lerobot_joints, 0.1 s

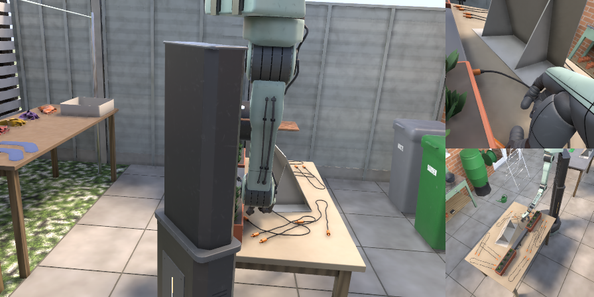R joints -53 9 70 -22 -43 64, 447 450 36, -4 32 -95, 99 13 0, 20, tips 22 29 128, 23 84 130, 8 53 89, -13 48 80. Torso joints 831. Base. Camera -527 -732 803, 52 80 -30, 84 -53 5
{"j1.pos": -53.3, "j2.pos": 9.1, "j3.pos": 69.7, "j4.pos": -22.2, "j5.pos": -42.6, "j6.pos": 63.8, "grip.pos": 18, "thumb_x.pos": 22.0, "thumb_y.pos": 29.1, "thumb_z.pos": 128.4, "index_x.pos": 22.6, "index_y.pos": 84.0, "index_z.pos": 130.5, "middle_x.pos": 8.3, "middle_y.pos": 52.8, "middle_z.pos": 88.9, "ring_x.pos": -13.3, "ring_y.pos": 48.3, "ring_z.pos": 79.9, "t1.pos": 830.8, "forward.pos": 0.0, "left.pos": 0.0, "turn_left.pos": 0.0}

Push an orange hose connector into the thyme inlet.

{"j1.pos": -50.4, "j2.pos": 8.6, "j3.pos": 69.7, "j4.pos": -10.3, "j5.pos": -37.6, "j6.pos": 47.4, "grip.pos": 19, "thumb_x.pos": 22.0, "thumb_y.pos": 27.4, "thumb_z.pos": 128.9, "index_x.pos": 22.6, "index_y.pos": 84.8, "index_z.pos": 130.5, "middle_x.pos": 8.3, "middle_y.pos": 52.7, "middle_z.pos": 88.3, "ring_x.pos": -13.2, "ring_y.pos": 48.3, "ring_z.pos": 80.2, "t1.pos": 830.8, "forward.pos": 0.0, "left.pos": 0.0, "turn_left.pos": 0.0}
